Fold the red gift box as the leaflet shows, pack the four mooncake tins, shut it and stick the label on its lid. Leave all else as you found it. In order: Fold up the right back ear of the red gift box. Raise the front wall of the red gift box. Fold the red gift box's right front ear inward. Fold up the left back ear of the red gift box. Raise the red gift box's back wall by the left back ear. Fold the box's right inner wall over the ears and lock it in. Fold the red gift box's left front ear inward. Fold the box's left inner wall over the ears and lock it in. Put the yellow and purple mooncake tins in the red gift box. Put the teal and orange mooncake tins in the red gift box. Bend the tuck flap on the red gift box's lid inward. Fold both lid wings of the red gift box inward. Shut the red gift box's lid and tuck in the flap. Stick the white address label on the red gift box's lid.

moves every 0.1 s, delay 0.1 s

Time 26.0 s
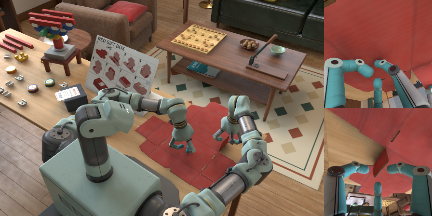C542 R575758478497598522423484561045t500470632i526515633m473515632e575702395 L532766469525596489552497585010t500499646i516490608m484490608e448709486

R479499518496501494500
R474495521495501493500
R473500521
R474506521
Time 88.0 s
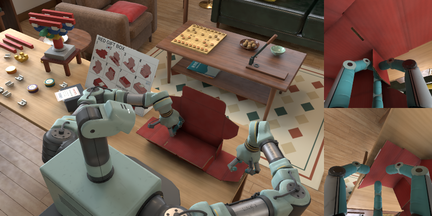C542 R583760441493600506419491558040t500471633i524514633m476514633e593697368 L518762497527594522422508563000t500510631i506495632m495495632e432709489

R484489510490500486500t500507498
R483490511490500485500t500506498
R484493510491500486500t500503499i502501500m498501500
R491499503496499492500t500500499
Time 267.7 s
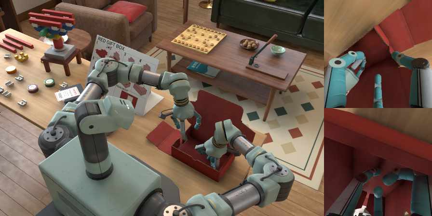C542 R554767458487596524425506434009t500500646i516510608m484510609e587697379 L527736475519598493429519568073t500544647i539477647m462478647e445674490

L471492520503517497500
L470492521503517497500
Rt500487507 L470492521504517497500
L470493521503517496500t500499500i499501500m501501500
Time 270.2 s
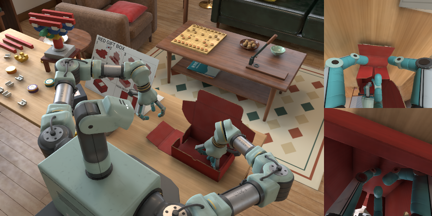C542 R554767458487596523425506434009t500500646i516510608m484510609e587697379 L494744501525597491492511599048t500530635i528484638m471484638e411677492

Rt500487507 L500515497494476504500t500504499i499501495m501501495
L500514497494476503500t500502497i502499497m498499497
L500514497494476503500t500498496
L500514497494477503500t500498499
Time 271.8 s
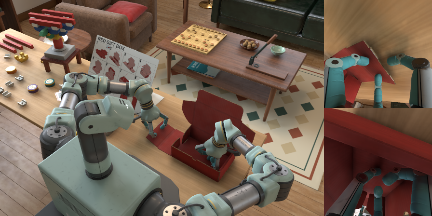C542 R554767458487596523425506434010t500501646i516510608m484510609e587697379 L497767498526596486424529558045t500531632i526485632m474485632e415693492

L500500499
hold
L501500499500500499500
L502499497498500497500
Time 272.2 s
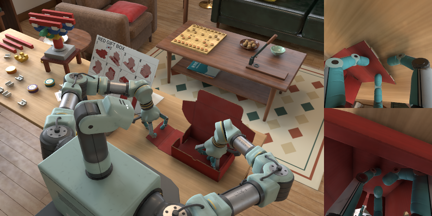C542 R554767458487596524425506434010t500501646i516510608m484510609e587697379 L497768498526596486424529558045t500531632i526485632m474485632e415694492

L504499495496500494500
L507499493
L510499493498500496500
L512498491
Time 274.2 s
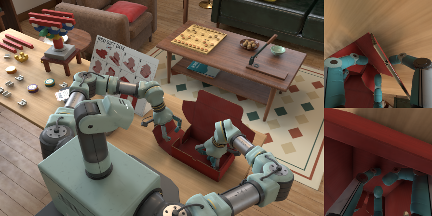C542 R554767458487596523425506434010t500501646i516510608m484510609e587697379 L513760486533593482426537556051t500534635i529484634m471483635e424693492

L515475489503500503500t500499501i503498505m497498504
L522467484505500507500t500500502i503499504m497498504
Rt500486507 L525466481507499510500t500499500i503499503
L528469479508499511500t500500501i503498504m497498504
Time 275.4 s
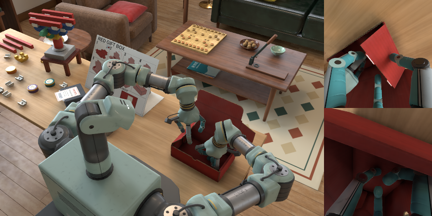C542 R554767458486596524425506434010t500501646i516510608m484510609e587697380 L532740471515599495423515562069t500539645i539478646m461477647e455674487

L475482515499512494500t500502502
L472485517500513495500t500502501
L472489519501515496500t500502501
L471492520503517497500t500502501
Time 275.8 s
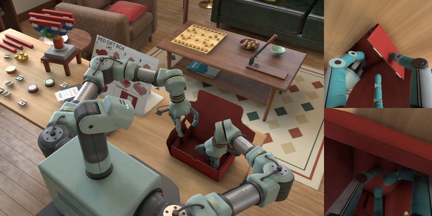C542 R554767458487596524425506434009t500500646i516510608m484510609e587697379 L524735477521598492435520573071t500542647i539478646m462477647e442673491

L471493521503517497500t500502500
L470492521504517497500t500502500
L470493521503517497500t500500499i499500500
L473498519504518497500
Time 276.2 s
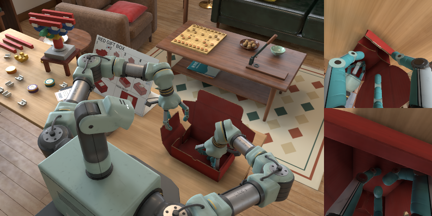C542 R554767458487596524425506434009t500501646i516510608m484510609e587697379 L514732484523597491452519586073t500544647i539478646m462478647e430671492

L476504518504519497500
L479508517505519498500
L480510517505519498500
L480510517505519498500
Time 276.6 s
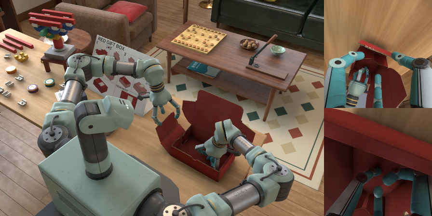C542 R554767458487596524425506434009t500501646i516510608m484510609e587697379 L506735491524597491473515595072t500543646i538478646m462478647e422672493

L480510517505519498500
L480509517505519498500
L480509517506519497500
L480509518506519497500
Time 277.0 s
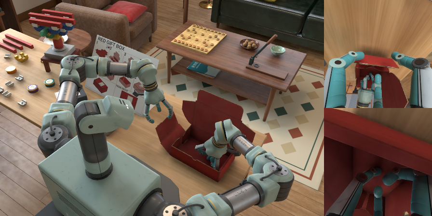C542 R554767458487596524425506434009t500501646i516510608m484510609e587697379 L499738497525596491496510599072t500543646i538478646m462478647e415674492

L481508517505518498500
L487506511503513499500
L493503505
hold
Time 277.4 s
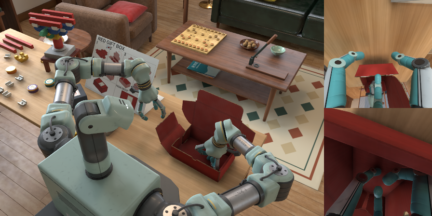C542 R554767458487596523425506434009t500501646i516510608m484510609e587697379 L494741501526596491513506599072t500543646i538478646m462478647e411675492

hold
hold
L490513508497501495500
L482528515494502490500e478522497
L483539515490502486500
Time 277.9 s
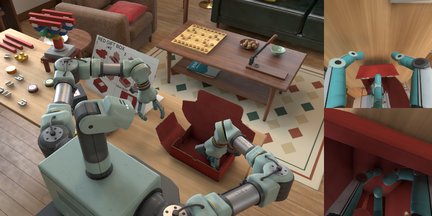C542 R554767458487596524425506434009t500501646i516510608m484510609e587697380 L492744504530595488514508599072t500543646i538478646m462478647e407679491

L496538505489502484500
L512527492489502484500
L524513483490501485500
L532498478490501486500
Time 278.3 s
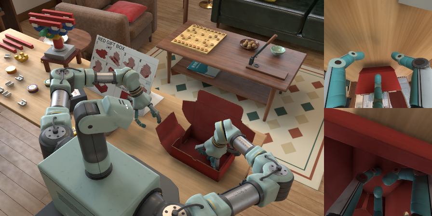C542 R554767458487596523425506434010t500501646i516510608m484510609e587697379 L494755503546585475519518596072t500543646i538478646m462478647e404689490

L536489474490501486500
L541484471491502487500
L545482468494501488500
L547486467497501490500
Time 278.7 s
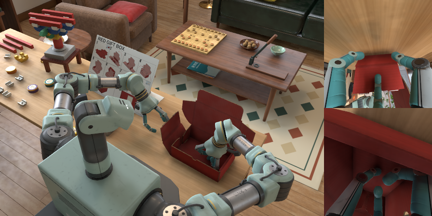C542 R554767458487596523425506434009t500501646i516510608m484510609e587697379 L507750493557574466524525594071t500543646i538478646m462478647e408694491

L544491468
L539498472502500497500m500500499
L533503476504500501500
L527507481507499506500
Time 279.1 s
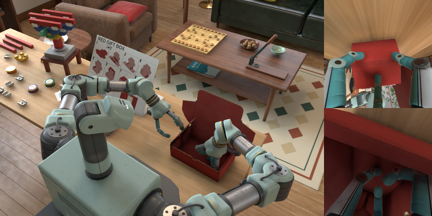C542 R554767458487596523425506434009t500501646i516510608m484510609e587697379 L521749483561572466525523594070t500543646i538478646m463479646e416696491

L522509485509498512500i499501500m500501500
L516508490511497515500t500499499i499501499m499500499e538474504
L510507494512497516500e536473502
L505506497512497516500
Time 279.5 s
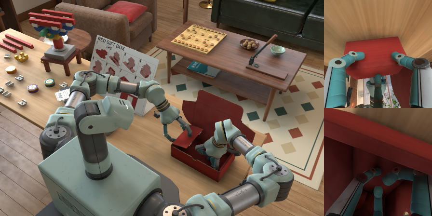C542 R554767458487596524425506434009t500501646i516510608m484510609e587697379 L526752480551583476520515597069t500543645i538479646m463479645e428689493

L504505498512497516500i498500499
L503506498512497516500
L503507498512497516500t500499499m501500500
L502507500510498514500t500495499i493504499m508504499
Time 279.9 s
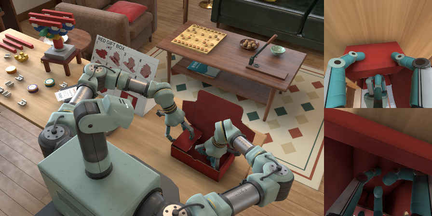C542 R554767458487596524425506434009t500500646i516510608m484510609e587697379 L527754479535593490515505599069t500542645i536479645m463479644e439681492

L501507502508498511500t500494499m508505498
L500507504506498509500i493504499m508505498
L500508504506498509500
L500509504506499508500t500498499
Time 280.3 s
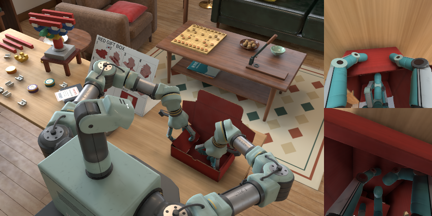C542 R554767458487596524425506434009t500500646i516510608m484510609e587697379 L527757480524597499513498599056t500537644i530483644m469482643e447678490

Rt500487506 L501509504505499507500i499500499
L501511503505499506500i499500499
L501511503504499506500m501501499
L501509502t500500499
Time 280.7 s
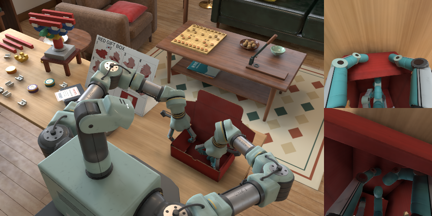C542 R554767458487596524425506434009t500501646i516510608m484510609e587697379 L527760482516598505512493599053t500536643i529483643m471483642e452677488

L501506501502499503500i500500499m501501499
L502503501
L502502501501500501500t500499499m501501499
L501502501t500499498i499501498m502501498
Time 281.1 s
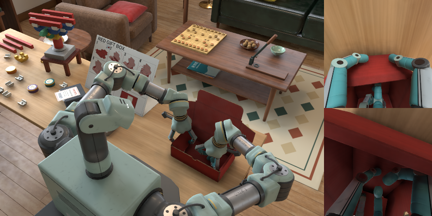C542 R554767458487596524425506434009t500500646i516510608m484510609e587697379 L528762482514599507512491599052t500536642i529483642m471483641e455678487

L500501501
L499501501t500499499
L498500501t500499499i500500499m502502499
L498500502501500501500i500500499m502502499
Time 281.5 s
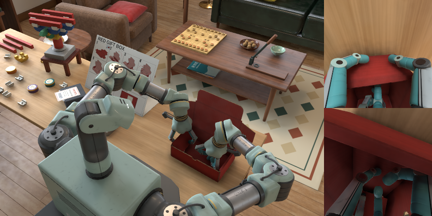C542 R554767458487596524425506434009t500500646i516510608m484510609e587697379 L528763482514599507512491599050t500534640i528484640m472483640e455678487

Rt500488507 L498500502m502502498
L498499502t500499499i499500499
L498500502t500499499i499500499m503502498
Rt500487506 L498500501t500499498i499500498m503503497
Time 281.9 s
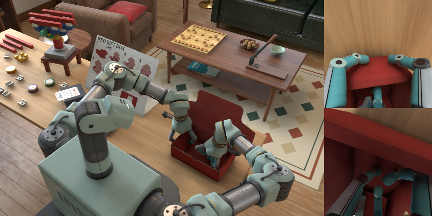C542 R554766458487596524425506434010t500501647i516510608m484510609e587697379 L527763483513599508512491599049t500533639i527484639m471482639e455678487

L499501500
Rt500486506 L499501500m504503497
L499502500t500499499i499501499
L499502500t500499499i499501499m504502498
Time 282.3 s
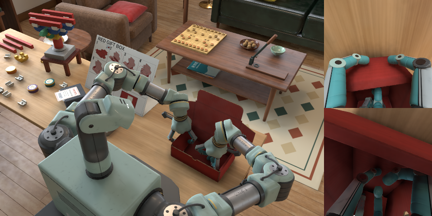C542 R554766458487596524425506434010t500501646i516510608m484510609e587697379 L527763483513599508512491599048t500532637i526485638m471483637e455678487

L499502500t500499498i499501498m504503497
Rt500486506 L500502500t500499498
L500503500i499500498m504503497
L500503500
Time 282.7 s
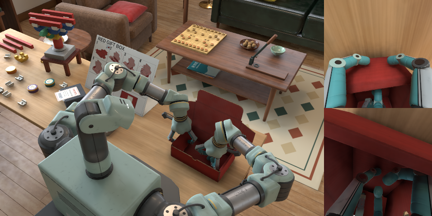C542 R554767458486596524425506434009t500500646i516510608m484510609e587697379 L528764483513599508512491599045t500531635i525486636m472484635e455679487

L499504500i500500499m504502498
L499505500
L499505500
hold
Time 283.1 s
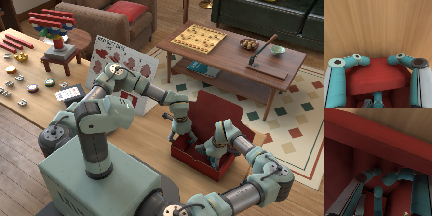C542 R554767458486596524425506434009t500500646i516510608m484510609e587697379 L528765483513599508512490599044t500531635i525486635m473485634e456680487

Rt500487506 L498503500
Lt500499500i499501500m504502500
L498502500t500496498i495503495m508504496
Rt500488506 Lt500494495i494503494m508505495
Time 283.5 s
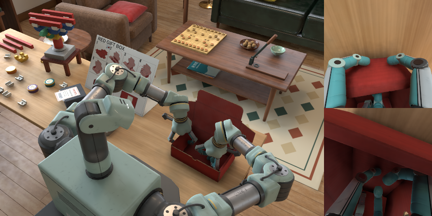C542 R554767458486596524425506434009t500500646i516510608m484510609e587697379 L528765483513599508512490599042t500530635i524487634m473485634e456680487

Lt500491495i491505494m512507494
Lt500492496m513507494
Li494503498m513507494
Li495502498m513507494
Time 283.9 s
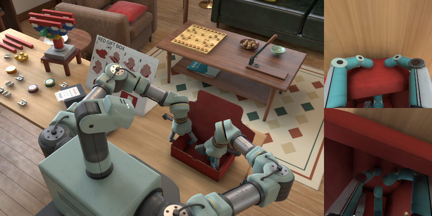C542 R554767458486596524425506434009t500500646i516510608m484510609e587697379 L528766483513599508512490599031t500523631i518491629m476486632e456680487

Lt500496498i495502498m513507494
Rt500489507 Lt500496498i495502497m513507493
Lt500495498i494502497m513507493
Lm513508492
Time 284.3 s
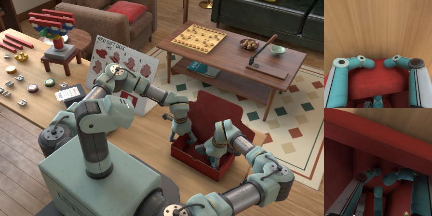C542 R554767458487596524425506434010t500501646i516510608m484510609e587697379 L528766483513599508512490599027t500522630i516493629m478487632e456680487

Rt500487506 Lt500495497i494501497m513508492
Lt500495497i494501497m514508492
L499499499500500500500t500494497i493502497m515508491
Lt500494497i493502496m515508490
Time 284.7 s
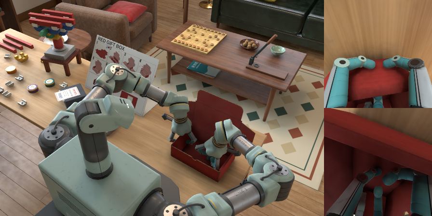C542 R554767458487596524425506434010t500501646i516510608m484510609e587697379 L527766483513599508512491599025t500521630i515494628m479488632e456680487

Rt500486507 Li493502496m515508490
Lt500494496i493501495m516509489
Lt500494496i492501495
Lt500493496i492501495m517509488
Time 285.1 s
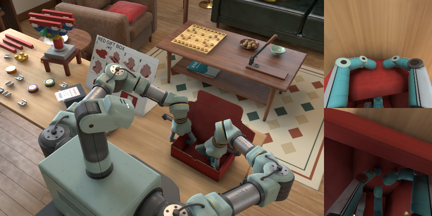C542 R554767458487596524425506434010t500501646i516510608m484510609e587696379 L527766483513599508511490599022t500520629i514495627m480489632e456680487

Li492502495m517509488
Lt500493496i491502495m517509487
Lm517509487
Lt500492495i491501495m517509487
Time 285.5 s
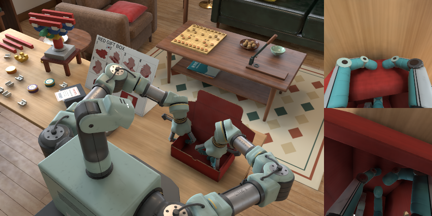C542 R554767458487596524425506434010t500501646i516510608m484510609e587696379 L527766483513599508511491599019t500519629i512497626m482490631e455680487

Lm517510487
Li491501494m517510486
L501498499t500492495i490501494m518510486
Rt500485507 Lt500491494i490502493m518510485
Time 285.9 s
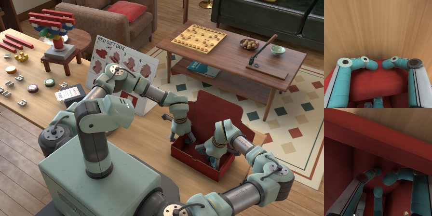C542 R554767458487596524425506434010t500501646i516510608m484510609e587696379 L527766483513599508511491599017t500518629i512497626m482490631e455680487

L501497499
L500496499i491501494
L500495499
L500494499
